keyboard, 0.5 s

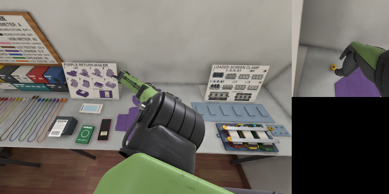R -118 704 658, 0 100 0, 52 0 85, 25, tips 15 19 124, 15 74 125, 7 44 74, -10 40 66. Base. Head -68 53. Camera 770, 0 79 61, 100 0 0

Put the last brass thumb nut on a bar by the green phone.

> f18
